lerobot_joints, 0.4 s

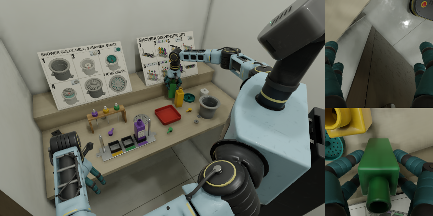R joints 75 59 -87 65 87 -77 -33, 534 -451 111, 0 0 -100, 77 63 0, 38, tips 19 -27 130, 19 27 131, -19 27 131, -19 -27 131. L joints 55 56 -60 94 71 -91 48, 494 305 129, 0 0 -100, -96 -26 0, 112, tips 19 66 131, 19 -66 131, -19 -66 131, -19 66 131. Torso joints 804. Base. Camera 124 437 778, 35 -66 -66, -86 -51 6
{"right_j1.pos": 75.0, "right_j2.pos": 58.6, "right_j3.pos": -87.2, "right_j4.pos": 64.8, "right_j5.pos": 87.2, "right_j6.pos": -77.2, "right_j7.pos": -33.1, "right_grip.pos": 34, "right_thumb_x.pos": 18.6, "right_thumb_y.pos": -27.1, "right_thumb_z.pos": 130.3, "right_index_x.pos": 18.6, "right_index_y.pos": 26.9, "right_index_z.pos": 130.5, "right_middle_x.pos": -18.6, "right_middle_y.pos": 27.0, "right_middle_z.pos": 130.7, "right_ring_x.pos": -18.6, "right_ring_y.pos": -26.9, "right_ring_z.pos": 130.6, "left_j1.pos": 54.8, "left_j2.pos": 55.5, "left_j3.pos": -59.6, "left_j4.pos": 94.0, "left_j5.pos": 70.9, "left_j6.pos": -91.5, "left_j7.pos": 48.4, "left_grip.pos": 100, "left_thumb_x.pos": 18.6, "left_thumb_y.pos": 66.1, "left_thumb_z.pos": 131.1, "left_index_x.pos": 18.6, "left_index_y.pos": -66.1, "left_index_z.pos": 131.0, "left_middle_x.pos": -18.6, "left_middle_y.pos": -66.1, "left_middle_z.pos": 131.0, "left_ring_x.pos": -18.6, "left_ring_y.pos": 66.1, "left_ring_z.pos": 131.0, "t1.pos": 803.6, "forward.pos": 0.0, "left.pos": 0.0, "turn_left.pos": 0.0}

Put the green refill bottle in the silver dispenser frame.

{"right_j1.pos": 79.4, "right_j2.pos": 60.6, "right_j3.pos": -84.9, "right_j4.pos": 67.7, "right_j5.pos": 86.9, "right_j6.pos": -84.0, "right_j7.pos": -32.2, "right_grip.pos": 20, "right_thumb_x.pos": 18.6, "right_thumb_y.pos": -10.0, "right_thumb_z.pos": 124.9, "right_index_x.pos": 18.6, "right_index_y.pos": -2.1, "right_index_z.pos": 119.7, "right_middle_x.pos": -18.6, "right_middle_y.pos": -2.0, "right_middle_z.pos": 119.9, "right_ring_x.pos": -18.6, "right_ring_y.pos": 1.2, "right_ring_z.pos": 120.7, "left_j1.pos": 54.8, "left_j2.pos": 55.5, "left_j3.pos": -59.7, "left_j4.pos": 94.0, "left_j5.pos": 70.9, "left_j6.pos": -91.5, "left_j7.pos": 48.4, "left_grip.pos": 100, "left_thumb_x.pos": 18.6, "left_thumb_y.pos": 66.1, "left_thumb_z.pos": 131.1, "left_index_x.pos": 18.6, "left_index_y.pos": -66.1, "left_index_z.pos": 131.0, "left_middle_x.pos": -18.6, "left_middle_y.pos": -66.1, "left_middle_z.pos": 131.0, "left_ring_x.pos": -18.6, "left_ring_y.pos": 66.1, "left_ring_z.pos": 131.0, "t1.pos": 803.6, "forward.pos": 0.0, "left.pos": 0.0, "turn_left.pos": 0.0}
